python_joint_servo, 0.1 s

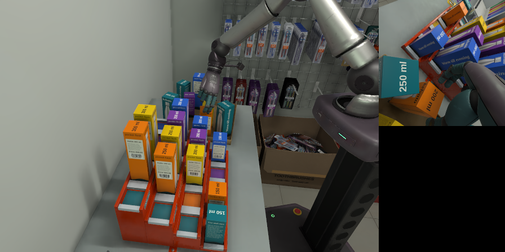R joints 54 49 11 85 32 56 -148, 483 -293 167, 24 -16 -96, 26 96 -10, 65, tips 15 7 124, 24 86 125, 6 87 126, -10 40 66, -21 39 60. Torso joints 799. Base. Camera 731 596 721, -16 -80 -59, -98 18 1
arm.servo_j([0.939, 0.861, 0.199, 1.490, 0.551, 0.969, -2.576])
arm.gripper.move(0.065)
arm.move_thumb(0.015, 0.007, 0.124)
arm.move_index(0.024, 0.086, 0.125)
arm.move_middle(0.006, 0.087, 0.126)
arm.move_ring(-0.010, 0.040, 0.066)
arm.move_little(-0.021, 0.039, 0.060)
torso.move(0.799)
base.move(0.000, 0.000, 0.000)

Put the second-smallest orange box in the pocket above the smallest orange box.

arm.servo_j([0.941, 0.901, 0.202, 1.480, 0.548, 0.949, -2.597])
arm.move_index(0.024, 0.087, 0.125)
arm.move_ring(-0.010, 0.040, 0.065)
